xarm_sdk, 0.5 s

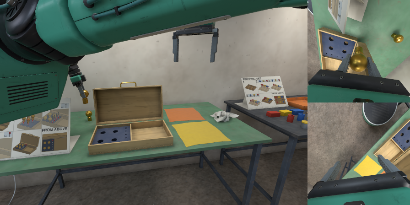R 407 -434 477, 0 0 -100, 0 100 0, 110. L 454 235 266, 18 -15 -97, 68 73 1, 48. Base. Camera -116 -583 494, 82 48 -30, 50 -87 -2
right.set_servo_cartesian([406.6, -434.0, 477.2, 179.9, -0.1, -180.0])
right.set_gripper_position(850)
left.set_servo_cartesian([454.2, 234.9, 265.9, 179.2, 13.6, 137.0])
left.set_gripper_position(371)
base.move(0.0, 0.0, 0.0)

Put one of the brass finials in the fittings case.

right.set_servo_cartesian([406.6, -434.8, 477.2, 179.9, -0.1, -180.0])
left.set_servo_cartesian([430.1, 151.9, 258.2, 179.0, 13.3, 150.8])
left.set_gripper_position(326)
